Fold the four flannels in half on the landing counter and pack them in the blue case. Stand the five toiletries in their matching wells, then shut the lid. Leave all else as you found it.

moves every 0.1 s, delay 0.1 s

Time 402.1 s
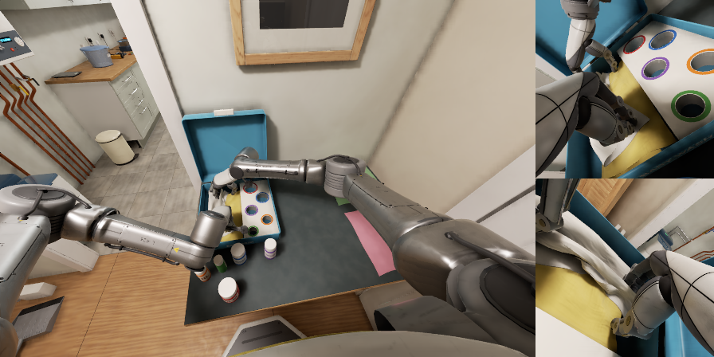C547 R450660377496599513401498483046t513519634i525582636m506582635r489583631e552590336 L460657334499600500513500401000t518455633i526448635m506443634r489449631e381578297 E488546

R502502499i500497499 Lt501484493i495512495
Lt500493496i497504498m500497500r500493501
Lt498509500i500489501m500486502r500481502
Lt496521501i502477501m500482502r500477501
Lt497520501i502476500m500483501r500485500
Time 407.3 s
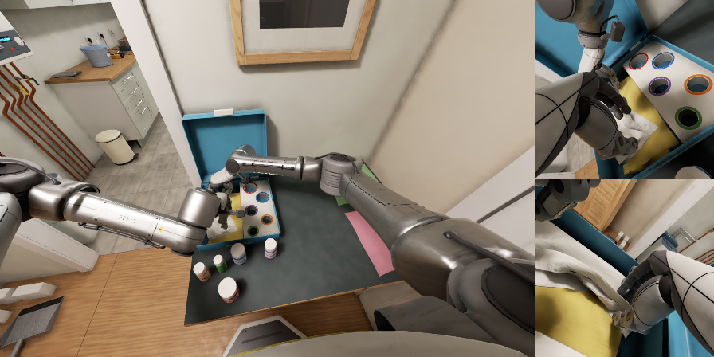C547 R447657372496600502402496483027t515529634i525572636m506572635r489573631e549589336 L461638332501600494508494401039t514477634i525422635m507421635r488421631e378562299 E488546

R501502498
R501503499
hold
R501500499
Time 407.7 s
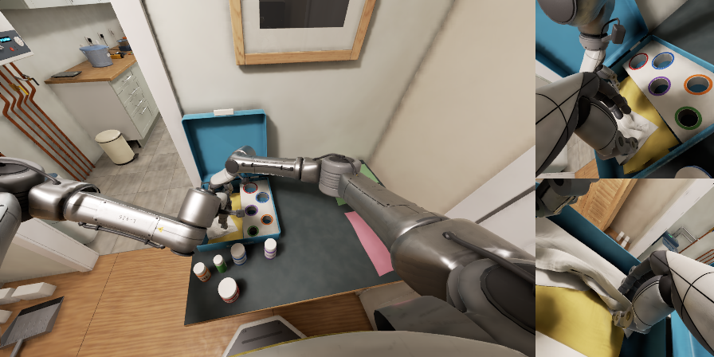C547 R447659372496600501402496483027t515529634i525572636m506572635r489573631e548590336 L461638332501600494508494401039t514477634i525422635m507421635r488421631e378562299 E488546

hold
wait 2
R499499498500500501500
R497499498500500502500
R497499498
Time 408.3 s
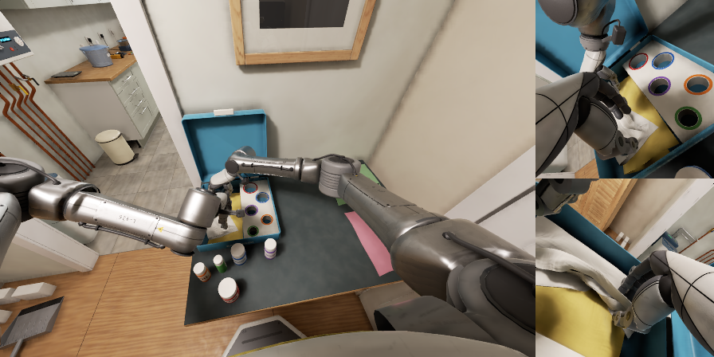C547 R447659372495600501402495483027t515529634i525572636m506572635r489573631e548590336 L461638332501600494508494401039t514477634i525422635m507421635r488421631e378562299 E488546

hold
hold
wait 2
R501501499
hold
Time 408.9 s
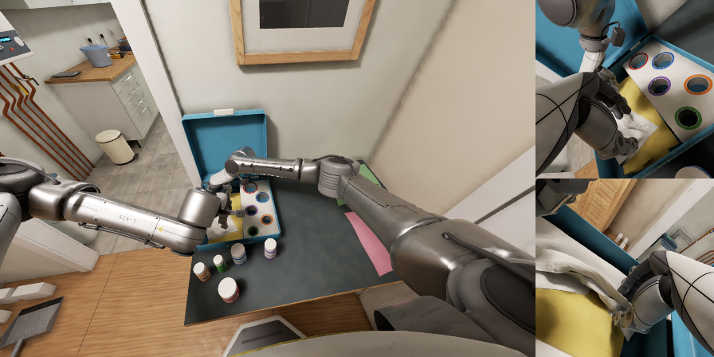C547 R446659372494600501402495483027t515529634i525572636m506572635r489573631e547590335 L461638332501600494508494401039t514477634i525422635m507421635r488421631e378562299 E488546

R501501499
R501501499
hold
R501500499
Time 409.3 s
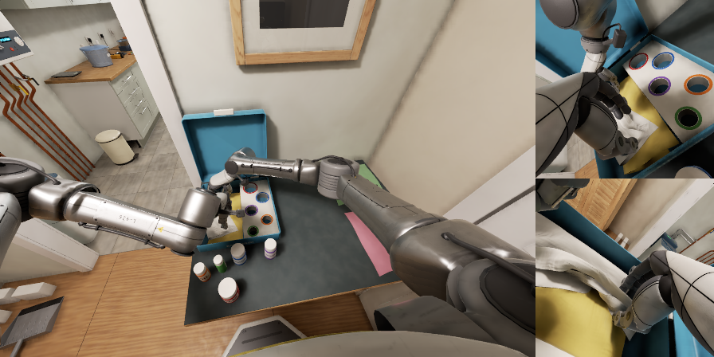C547 R446660372494600501402495483026t515529634i525572636m506572635r489573631e547591335 L461638332501600494508494401039t514477634i525422635m507421635r488421631e378562299 E488546

R501501499
hold
R501502499
hold
Rt500499500
hold
